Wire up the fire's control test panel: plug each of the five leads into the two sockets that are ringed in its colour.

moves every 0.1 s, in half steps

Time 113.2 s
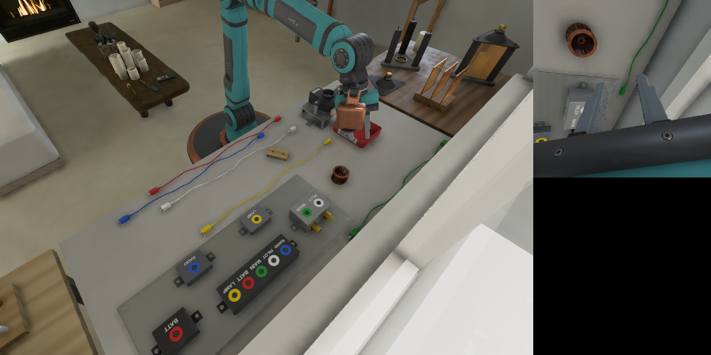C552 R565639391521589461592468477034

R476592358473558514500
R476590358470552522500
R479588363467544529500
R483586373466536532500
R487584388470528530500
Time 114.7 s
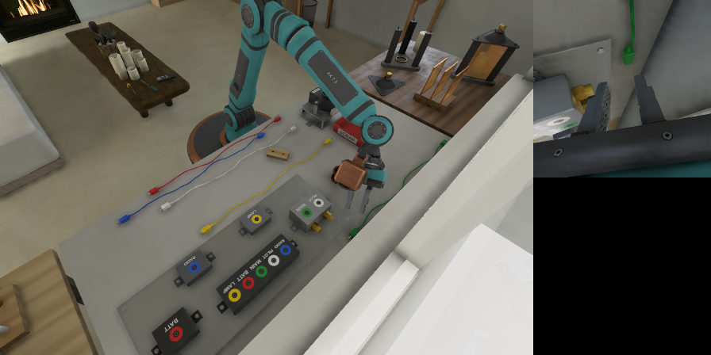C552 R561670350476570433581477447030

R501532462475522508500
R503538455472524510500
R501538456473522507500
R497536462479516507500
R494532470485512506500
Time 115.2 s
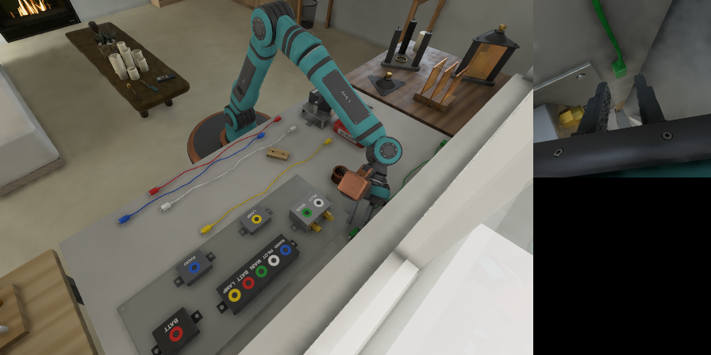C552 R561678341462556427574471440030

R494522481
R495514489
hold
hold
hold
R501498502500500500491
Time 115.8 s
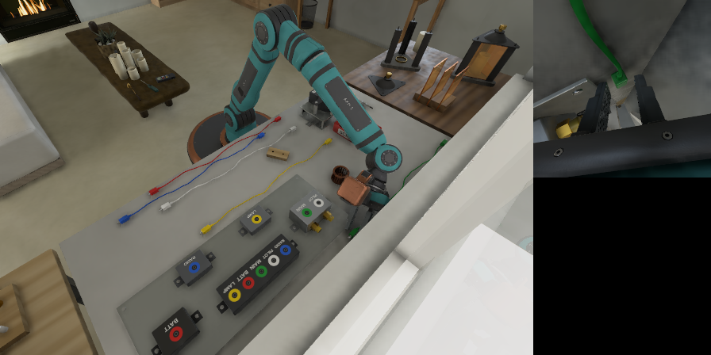C552 R560681339460554426574471439030

hold
hold
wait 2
R500498500
R500500500500500500479
hold
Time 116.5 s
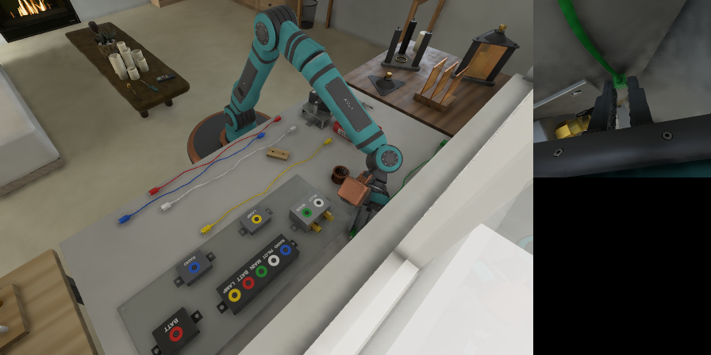C552 R561681339460554426574471439013

R499500503
hold
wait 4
R499494503
R500494504
hold
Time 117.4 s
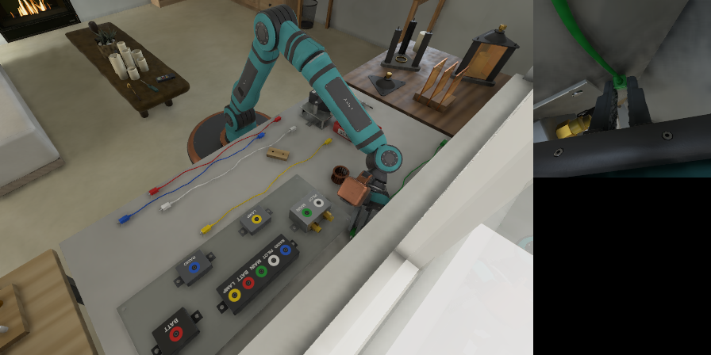C552 R561681339460554426574471439013

hold
R499496503
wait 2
R495490504499500498500
R492480508501502497500
R480458515506506493500
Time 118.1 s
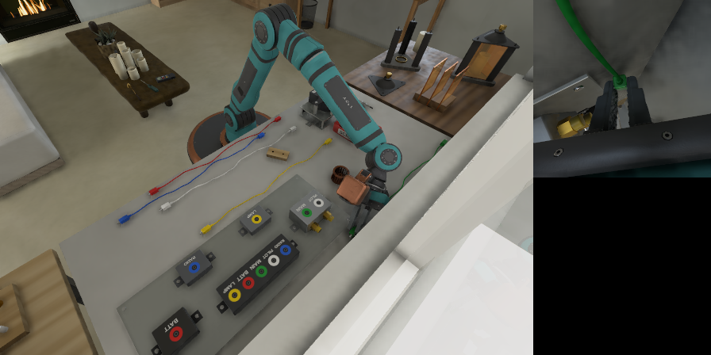C552 R560680340460555426573471439013

R468436522512510488500
R450422526521514478500
R438416522530516470500
R428422515540516461500
R421430508549516457500
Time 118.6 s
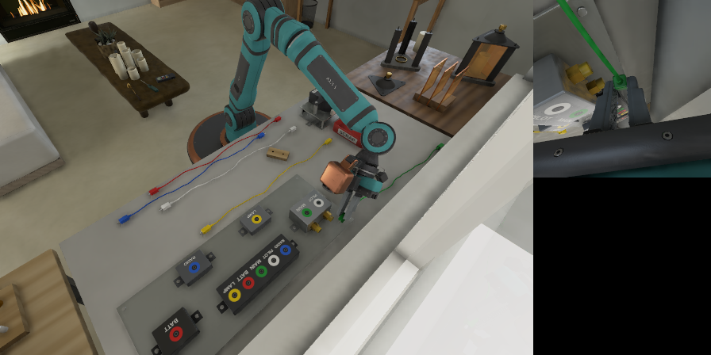C552 R548665344465575443561472426013

R419436504554512453500
R418440502557510450500
R421442503560504446500
R424440504560500442500
R427442503561492439500
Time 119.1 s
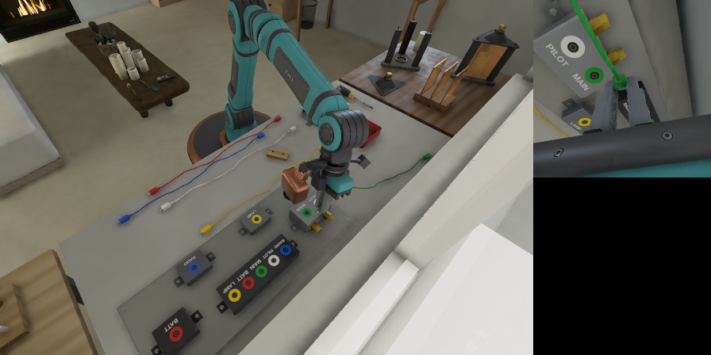C552 R532653344496598481549486414013

R429444502558486438500
R436456503557480439500
R445470504551476441500
R461500506547476447500
R475528508541478454500
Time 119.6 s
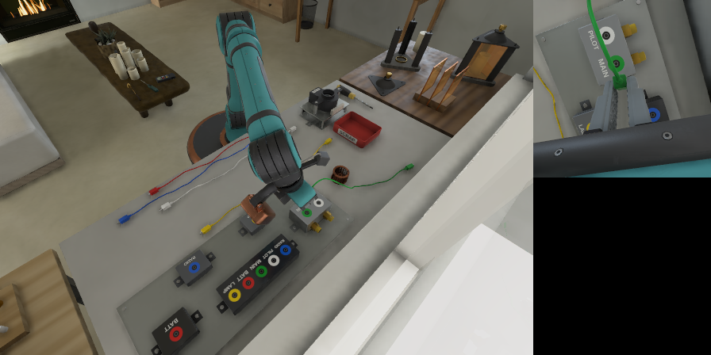C552 R520646344536591521558496419013

R489550511533484466500
R498556512525490476500
R502540510516494487500
R502522506
hold
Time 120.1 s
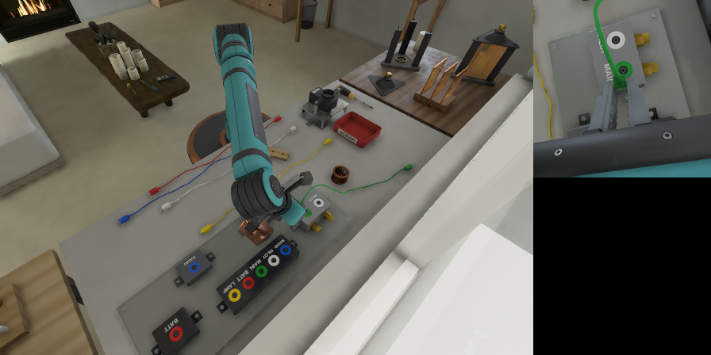C552 R520656345546581537563499422013

hold
hold
R514506513499500503500
R528516525
R535524531
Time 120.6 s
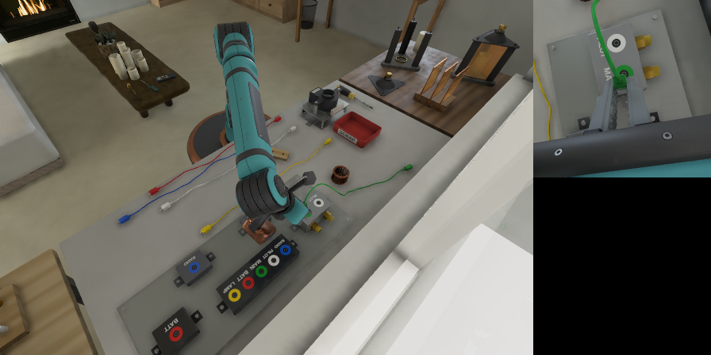C552 R522657347545581537563500422013

R529528527
R517528514
R508526508
R502522504
R499520503
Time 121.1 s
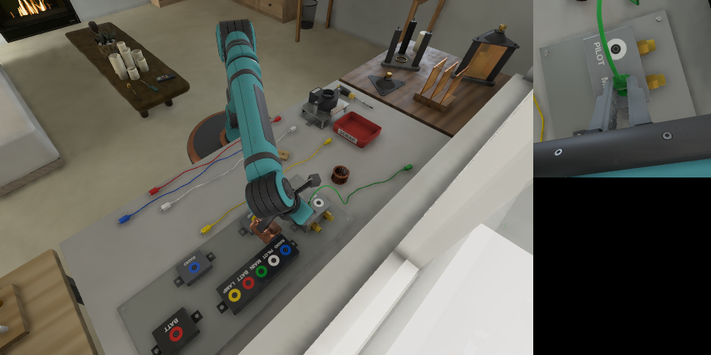C552 R525663349545581536563500422013

R499520503
R499522503
R501524502
R499528503
R499524503
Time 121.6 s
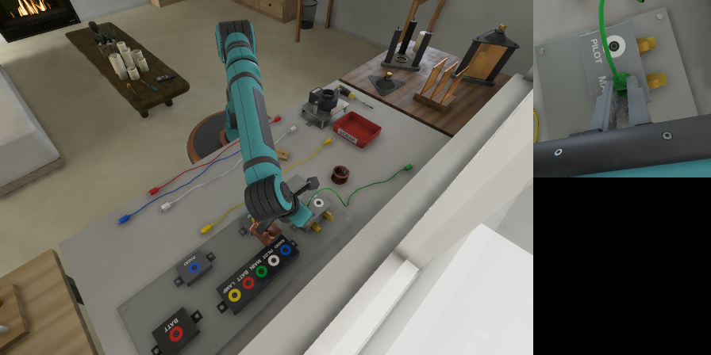C552 R525666349547581536563499422013

R499522503500500504500
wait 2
R499504503
R499496503
R499494503
R499494503499500503510
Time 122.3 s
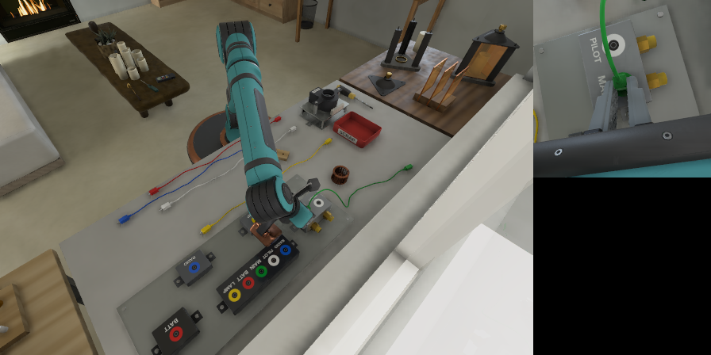C552 R525666349545581537563500422013

R499494503498500501508
hold
hold
hold
R497492499
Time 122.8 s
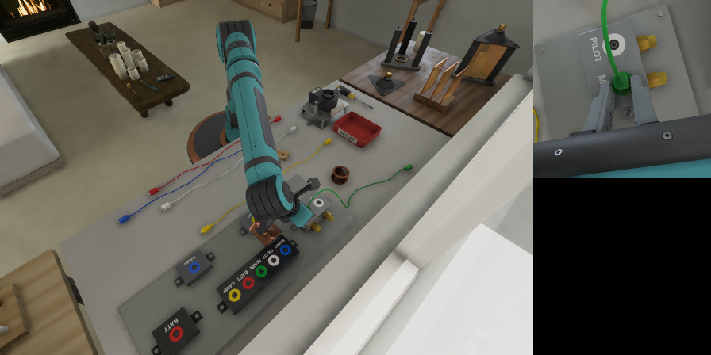C552 R525666349545581536563500422021

R491482495497502497500
R479458487490502496500
R470430480482502494500
R467402479471496497500
R476388484460486498500
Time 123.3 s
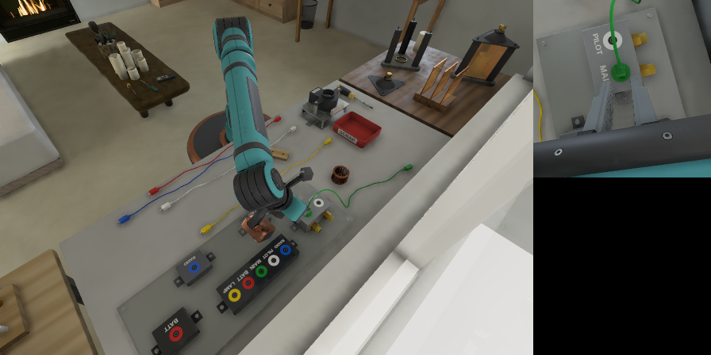C552 R520655345547584527563490423021

R505396507446468506500
R538418532434452513500
R576448561428432524500
R600472581424418530503
R616488594425406534500
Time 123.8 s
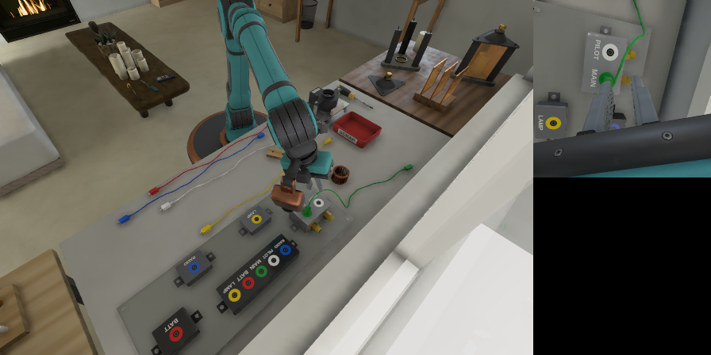C552 R532642354530595501590472466024

R626496601428400535500
R630498605435394532500
R633500607444392531500
R633500607453390527500
R635500608458392524500
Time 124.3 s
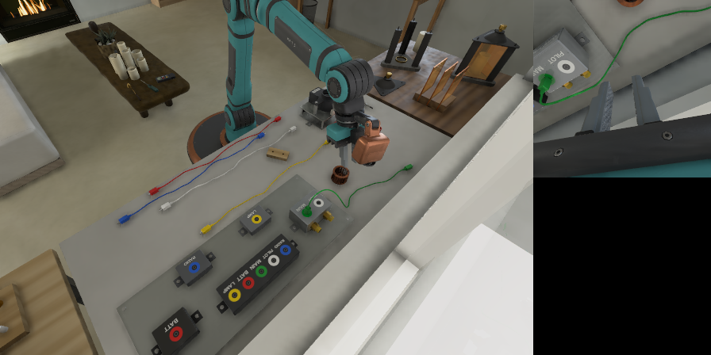C552 R558642376518595476588495548024

R635500608467394520500
R636500609475398517500
R635500608484402513500
R635500608491404508500
R635500608500406504500
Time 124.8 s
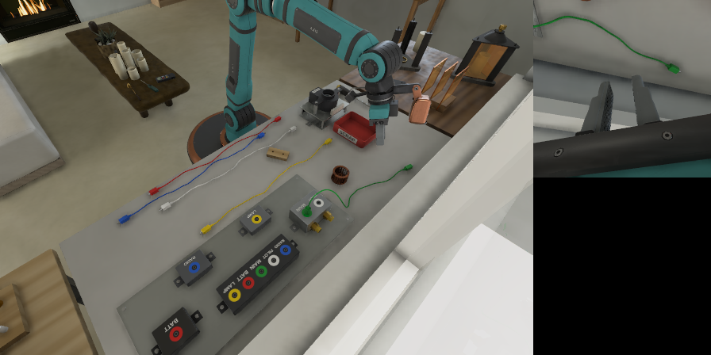C552 R587643398526594476533515593024

R635500608506408499500
R634502606515412494500
R633506602520414491500
R624514591525422487500
R608524575525430487500
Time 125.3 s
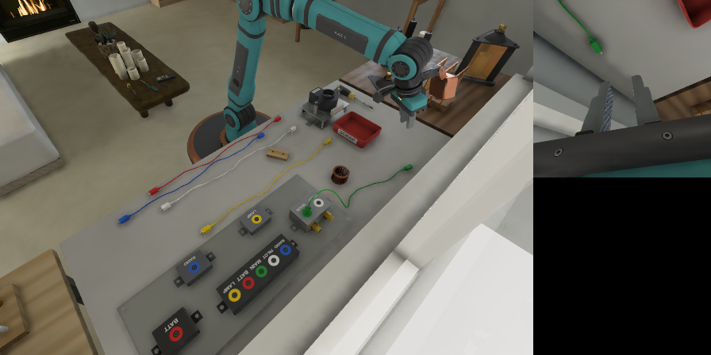C552 R614644419535593505472506596024

R583534552521446489500
R556538530514460492500
R531528513
hold
hold
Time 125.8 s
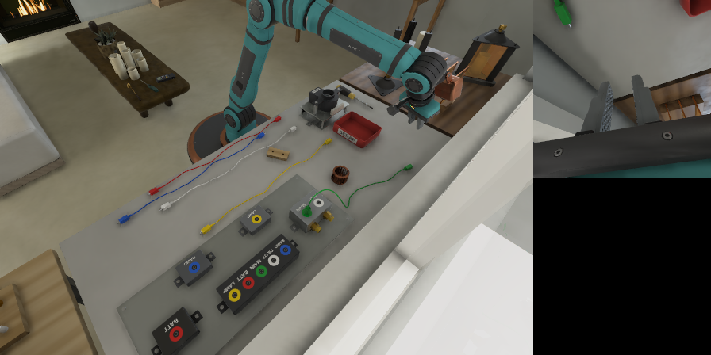C552 R623650424536591520452501587024

R498498501502500499500
hold
hold
R492504492501502497503
R482510484503504492504
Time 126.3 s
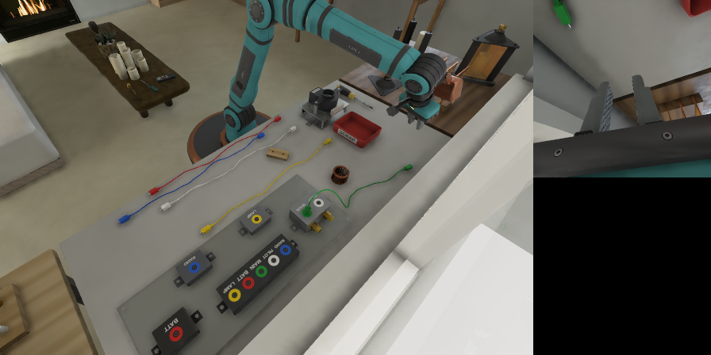C552 R623651424537591520452500588028

R464528461506508482500
R444544441508514473500
R435564425511522465500
R436574421515526463500
R456578434515522470500
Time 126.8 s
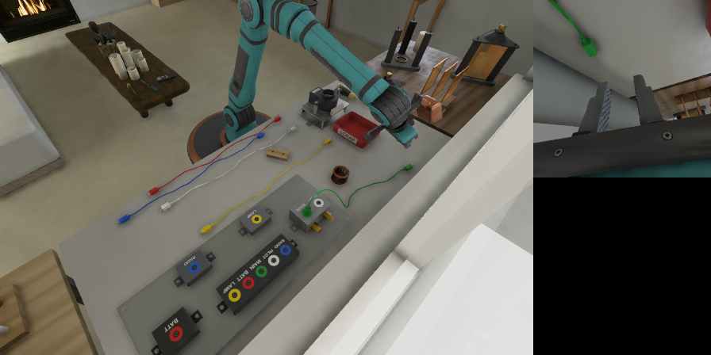C552 R612662411557579521463502593028

R479572450513516479500
R495550474
R502526488503504497500
hold
hold
hold
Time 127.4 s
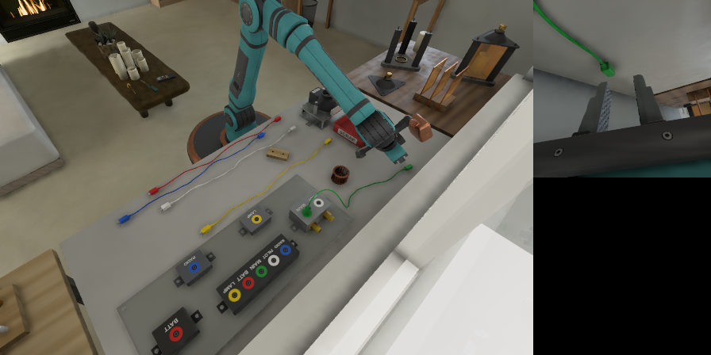C552 R611671406564574522468499595028

R506500499500500496500
R514506498502500490500
R530518494505500481500
R542528491506502473500
R550536490505502472500
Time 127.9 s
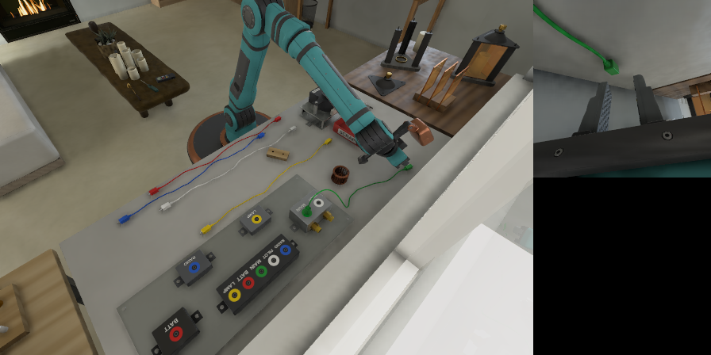C552 R616674404571566523469500595028

R549540492506502473500
R540536498506502482500
R531532502504500490500
R519522505502500495500
R510512504
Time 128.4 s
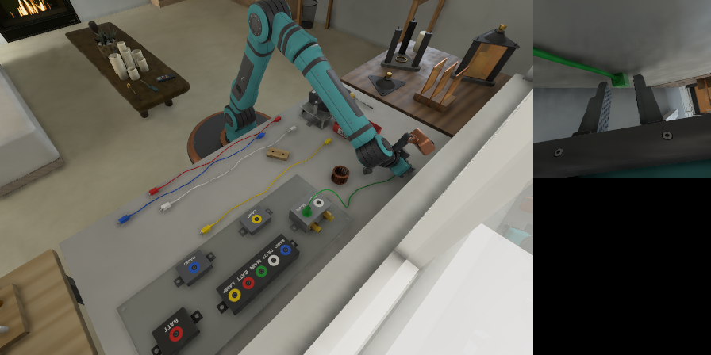C552 R624681404578558525469501595028

hold
hold
hold
R500498500500500500472
hold
hold
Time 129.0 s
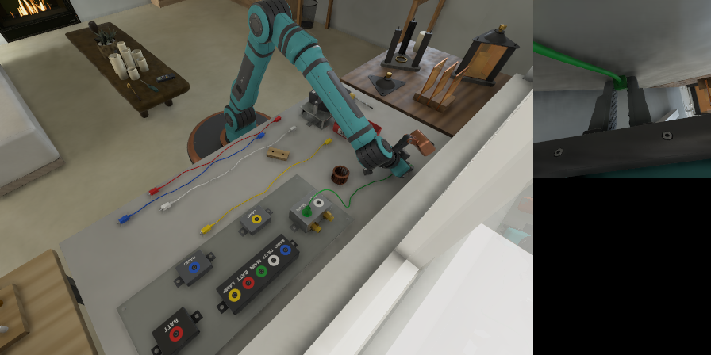C552 R624682404578557525469500595013

hold
hold
hold
R496488506496498502500
R489476509492496501500
R474452511481492502500
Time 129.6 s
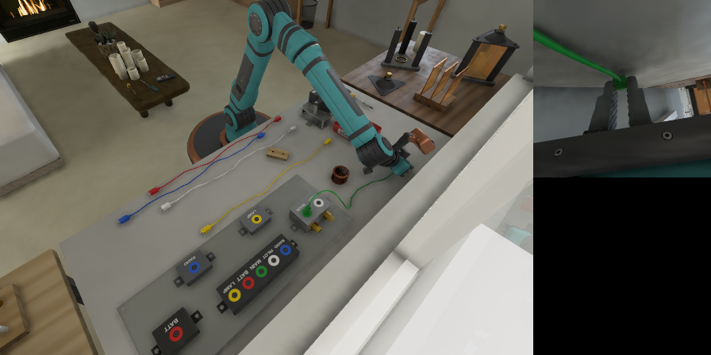C552 R623680405577558524468503595013

R457434505470490502500
R431424486459488505500
R407424466450488510500
R387432439447490514500
R374440423446492516500
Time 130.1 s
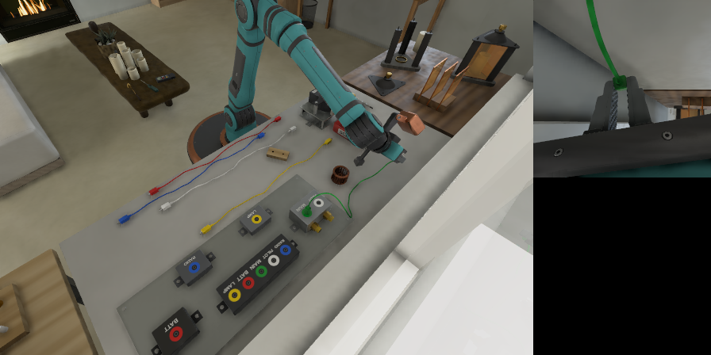C552 R609667400573567513461526588013

R367446413447492518500
R365448408449492522500
R365448408449492524500
R365450408450492526500
R365450408451492528500
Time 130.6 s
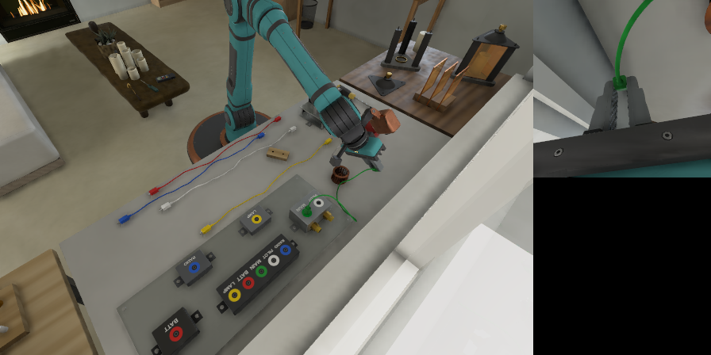C552 R579656379562578488449552569013

R364450406452492529500
R364450406453492533500
R365450408454492535500
R365450408457492536500
R365448408457492538500
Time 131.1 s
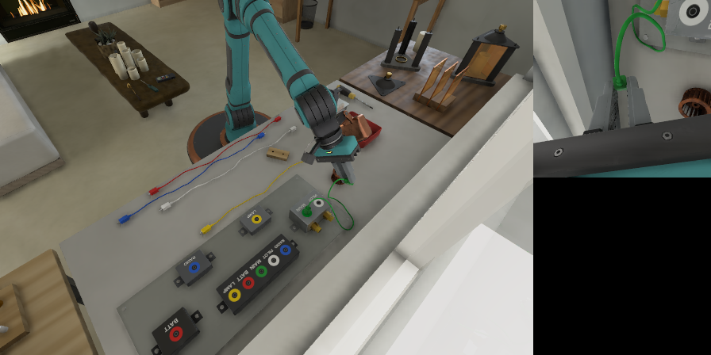C552 R551646359545582465432557546013

R365448408460492539500
R365448408461492541500
R365448408463492542500
R365450408466492543500
R365450408469492544500
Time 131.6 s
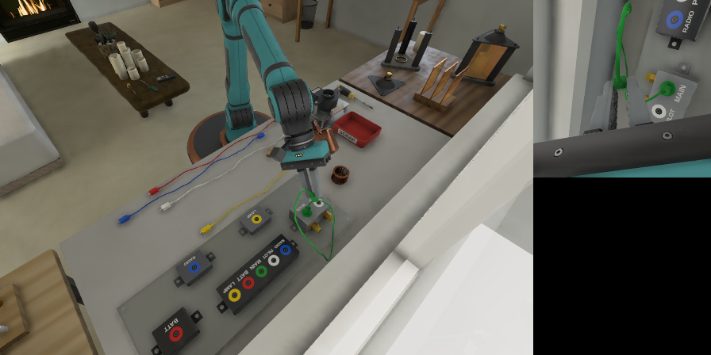C552 R523635339525580446415545527013

R365450408469492546500
R370454410472492547500
R376464414477492547500
R395492427483492542500
R418522441492492536500
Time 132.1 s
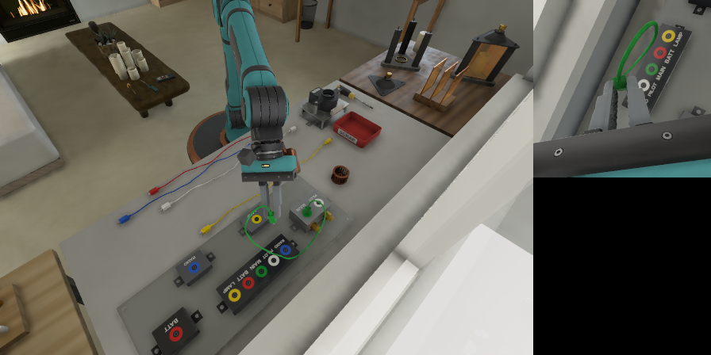C552 R498629321505575434403519515013

R449564461501494528500
R472596475509494522500
R487616486514494518500
R494622492515494515500
R498612494514494512500
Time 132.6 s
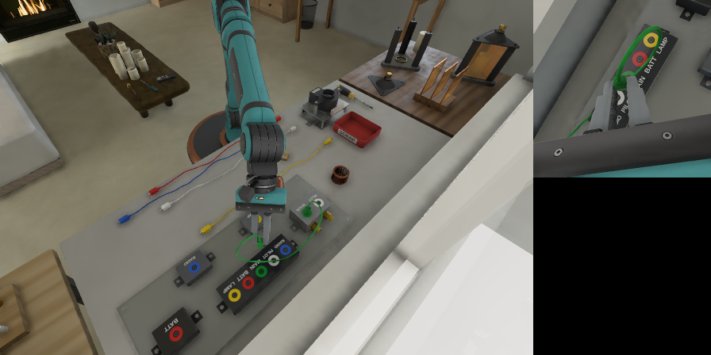C552 R493650316496579439401504511013

R501592497513496510500
R500560500
hold
hold
hold
hold
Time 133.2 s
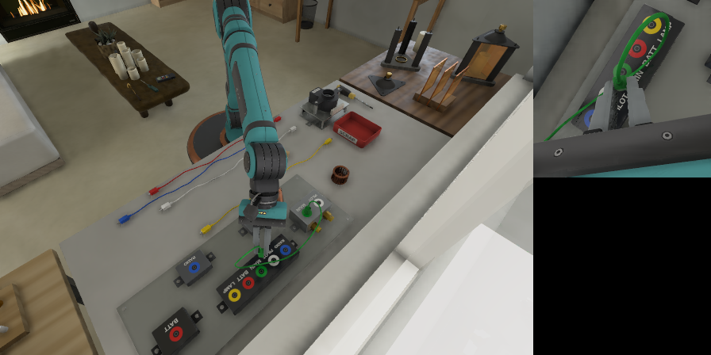C552 R493660316494582443400500510013

R500506485
R499516468500498500500
R499528461
R499530468
R500528485
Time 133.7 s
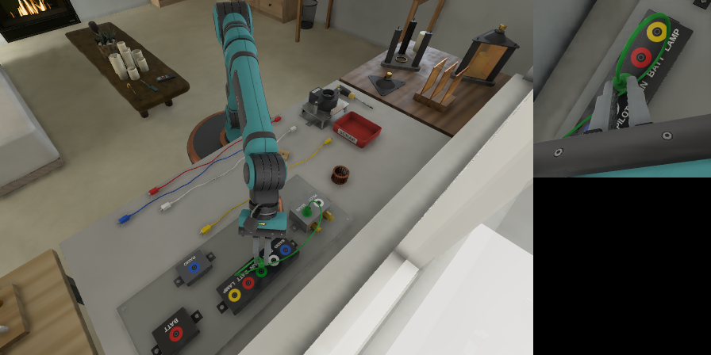C552 R493664310495582443400500509013

R499522494
R500520500
R499520503
R499522503
R499522503
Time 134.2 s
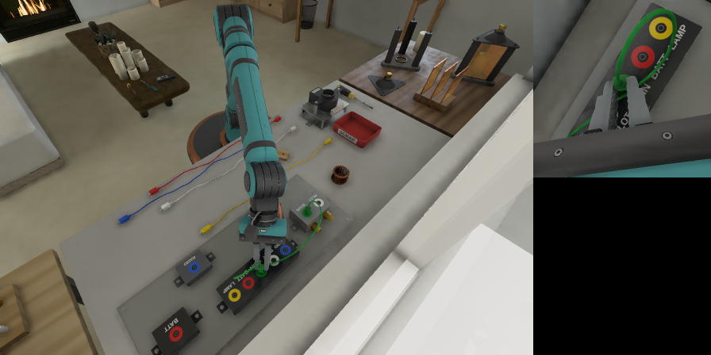C552 R493669309495582442400500509013

R501524502
R501526502
R501526502
R501522502504500498500
hold
hold
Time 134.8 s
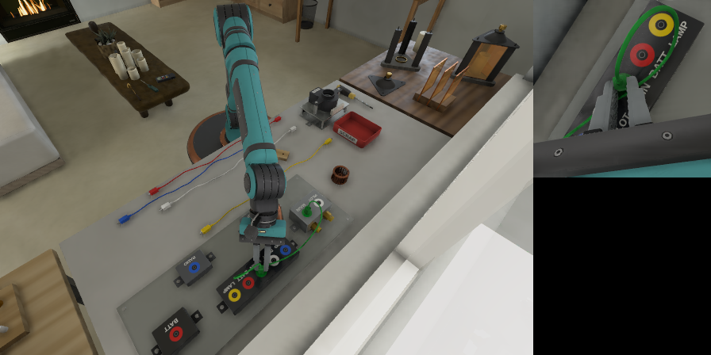C552 R493671309495581441400500509013

hold
R501506502
R502496504
R502494504
R502494504502500499510
R502494504500500500508
hold
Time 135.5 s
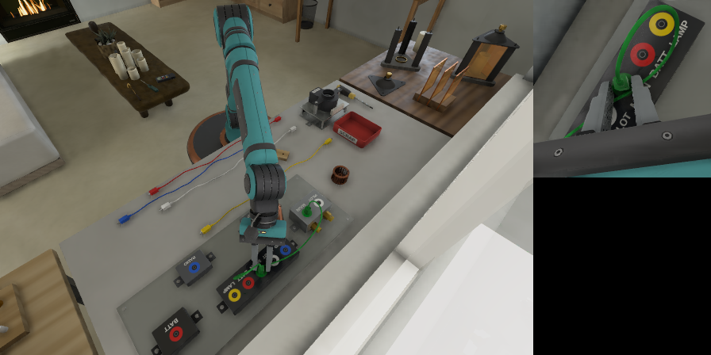C552 R493671309495582443400500509022

hold
R499494503
R499490507497500499500
R500478515495498498500
R503452532492500497500
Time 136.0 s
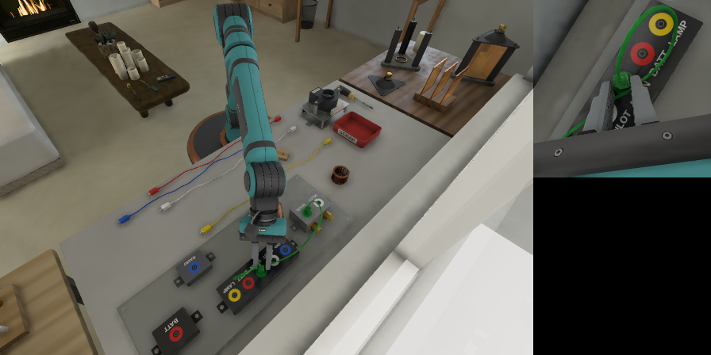C552 R493670310495581441400501509021

R505424548492500497500
R509396561492504491500
R515384572492506486500
R529394588497510477500
R545416605503514471503
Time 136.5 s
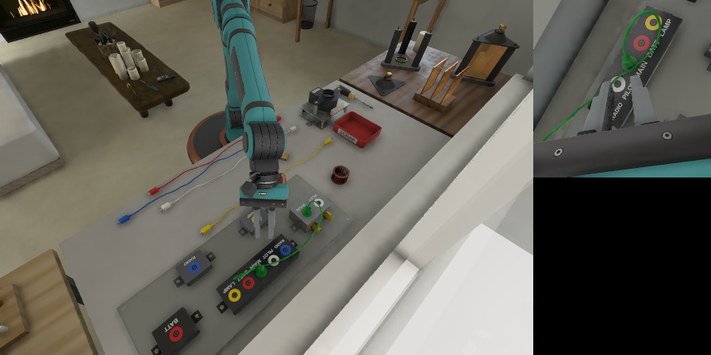C552 R496650324500578438401510513021

R560448625510514463500
R569474640518516460504
R574494649524514459500
R579504653529514461500
R579510653532512462500
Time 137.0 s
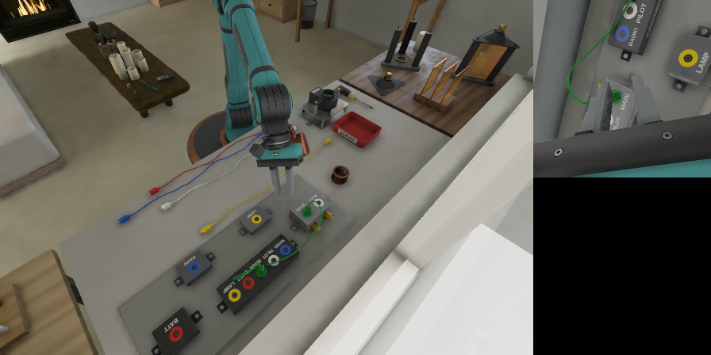C552 R510646353516584448410534527025

R579514655537512465504
R579518655542510465500
R579520655547510467500
R579524653550508470500
R579526653556506474500
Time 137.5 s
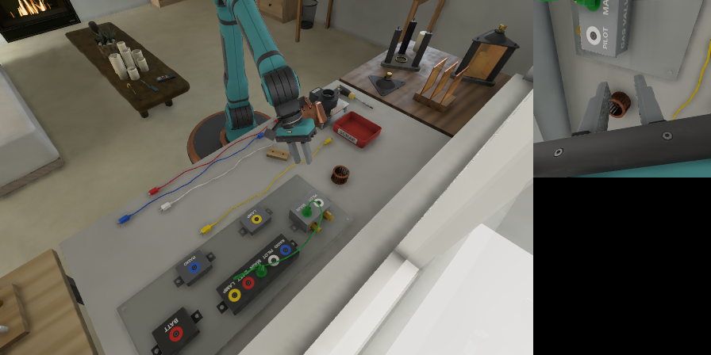C552 R526650385533590473422542545029

R579530653561502476500
R579532653566500481500
R578536652571498483500
R574542649575494487500
R572552637577492491500
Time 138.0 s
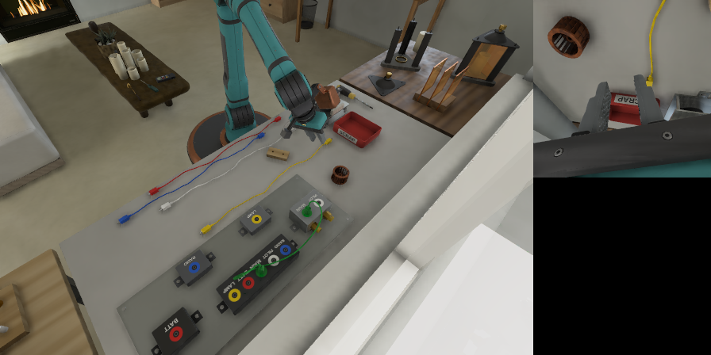C552 R542658416544588516426525562029

R563558623576492494500
R552562595565494498500
R538558569552494500500
R522542541533496501500
hold
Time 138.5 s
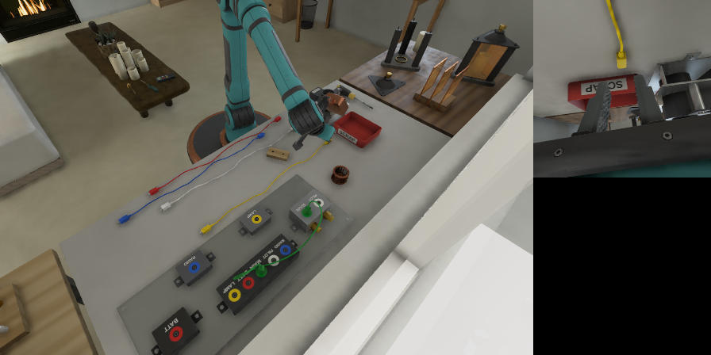C552 R551669432543575550424501564029

hold
hold
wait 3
R502502504501500497500
R505508507504500494500
R513524516512500486500
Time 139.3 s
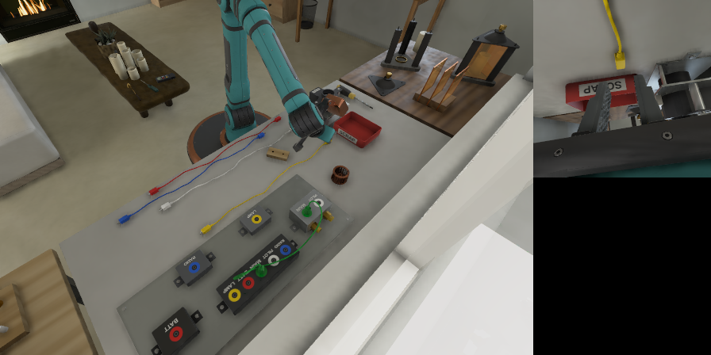C552 R551670432544574551423500564029

R522538525520502481500
R527548532523502477500
R527550532523502482500
R522542525517500488500
R515530520510498493500
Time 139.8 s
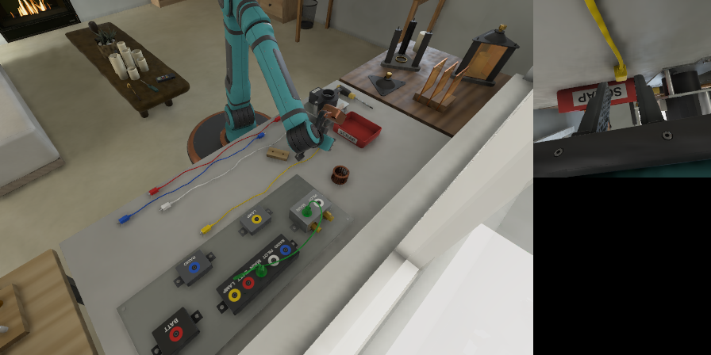C552 R556679438553559561424501565029

R509518511506498498500
R504508509
hold
hold
hold
